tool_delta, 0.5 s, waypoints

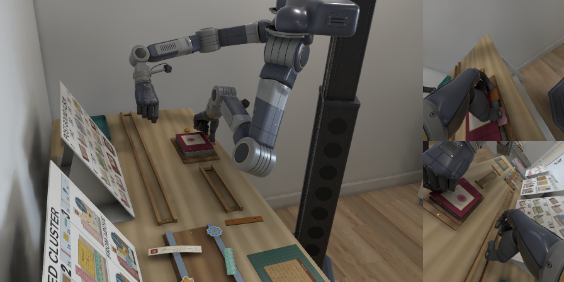R -197 547 1251, -5 100 -2, 41 0 -91, 20, tips 16 23 106, 17 72 107, 6 44 74, -10 40 66, -21 39 59. L 10 614 1264, -9 100 -3, 38 1 -93, 16, tips 16 -22 106, 18 -62 108, 6 -43 69, -10 -41 61, -22 -40 56. Base. Camera 639, 2 44 90, 100 -4 0

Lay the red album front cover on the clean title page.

R500500500500500500499t500500500i500500500m500500500r500500500l500499500 L500500500500500500507t499505501i499492500m500500501r500500500l500500501 B500500500
